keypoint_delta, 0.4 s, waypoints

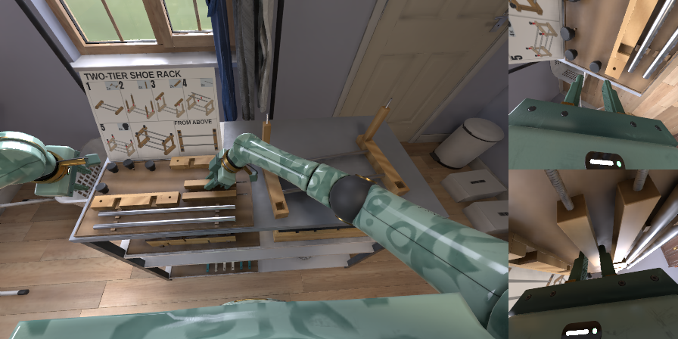R -150 568 363, -64 77 -4, 7 0 -100, 21. L -468 466 308, -21 90 38, 3 39 -92, 35. Base. Camera 595, 0 81 59, 100 0 0

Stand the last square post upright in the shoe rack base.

R508465500500501479499502521 L541505507490500487490505489 B500500500
